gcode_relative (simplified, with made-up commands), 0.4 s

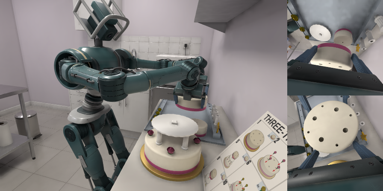R 542 -3 179, 3 56 -83, 100 -4 1, 110. L 549 136 179, -3 -56 -83, 100 -6 1, 110. Base. Camera 601 -751 438, -35 89 -30, 92 38 4

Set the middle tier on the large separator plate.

T1 G91 G1 X-8.5 Y-88.7 Z29.6 A0.4 B0.1 C0.5 S110.0
T2 G91 G1 X-10.0 Y-88.7 Z30.9 A0.1 B0.1 C0.6 S108.7
